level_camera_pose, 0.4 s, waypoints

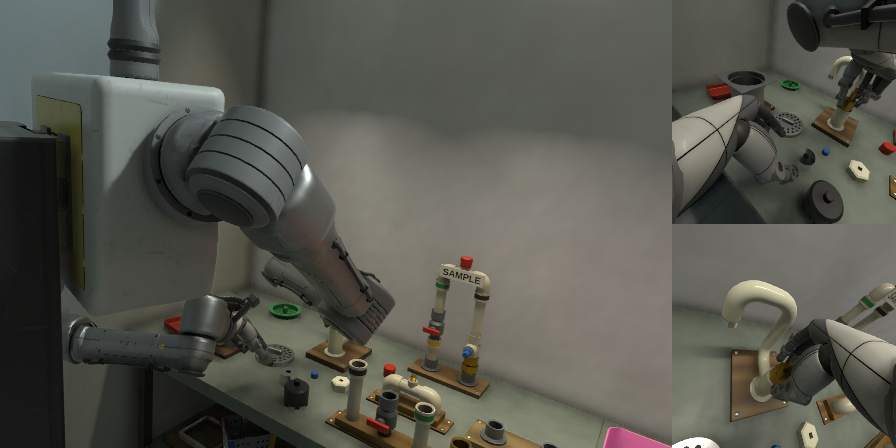R 53 525 1185, 3 100 6, 93 -5 37, 35, tips 14 25 134, 26 76 136, 7 76 135, -11 44 71. L -105 543 1025, 63 74 24, 36 0 -93, 33, tips 13 -17 134, 16 -84 135, 6 -47 80, -11 -44 71. Base. Camera 633, 2 23 97, 100 -9 0
R513631546503600506593495537035t500500500i500500500m500500500r500500500 L474636506563574524536500407033t500500500i500500500m500500500r500500500 B500500500

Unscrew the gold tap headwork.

R514631546504600505594495534034t500502500i500498500m500499500 Lt500501500m500500499r500500499
